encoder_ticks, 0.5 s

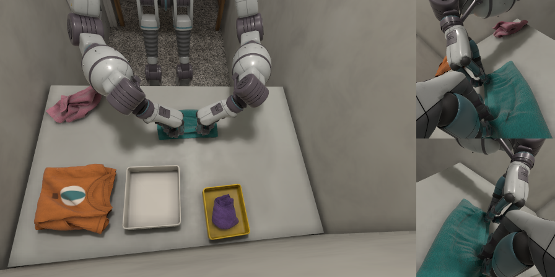R joints 35 15 -24 93 53 -82 -50, 646 -27 42, 4 3 -100, 21 98 4, 0, tips 18 50 153, 31 64 155, 7 61 153. L joints 33 19 -18 93 57 -85 -56, 648 108 46, 4 -4 -100, -21 98 -4, 0, tips 20 -47 154, 30 -66 156, 7 -56 151. Torso joints 550. Base. Camera 1035 -42 822, -40 18 -90, 14 98 13
2452,2221,1770,3102,2654,1116,1475,0,18,50,153,31,64,155,7,61,153,2429,2265,1846,3108,2701,1081,1414,0,20,-47,154,30,-66,156,7,-56,151,550,0,0,2048

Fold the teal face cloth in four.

2470,2214,1770,3061,2665,1113,1464,0,25,78,141,28,43,147,7,55,150,2449,2250,1851,3062,2703,1076,1396,0,24,-77,142,29,-42,146,6,-55,150,550,0,0,2048
